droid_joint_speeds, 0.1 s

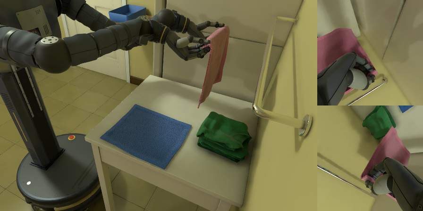R joints 86 3 -86 71 12 -64 -100, 757 63 1151, 92 8 38, 38 3 -93, 0, tips 16 43 123, 21 57 125, 4 55 124, -13 52 122, -28 54 109. L joints 54 14 -27 83 -13 -67 -140, 780 260 1149, 89 28 37, -35 -12 93, 0, tips 16 -42 122, 21 -58 125, 5 -57 125, -13 -52 122, -28 -54 110. Torso joints 685. Base. Camera 833 -635 1422, -25 75 -61, 94 34 4

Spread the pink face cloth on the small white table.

[-0.04, -0.15, 0.04, -0.24, 0.30, 0.01, -0.17, 1.00, 0.000, 0.000, 0.000, 0.000, 0.000, 0.000, 0.000, 0.000, 0.000, 0.000, 0.000, 0.000, 0.000, 0.000, 0.000, 0.00, 0.01, 0.06, -0.10, 0.19, -0.15, -0.06, 1.00, 0.000, 0.000, 0.000, 0.000, 0.000, 0.000, 0.000, 0.000, 0.000, 0.000, 0.000, 0.000, 0.000, 0.000, 0.000, 0.000, 0.000, 0.000, 0.00]
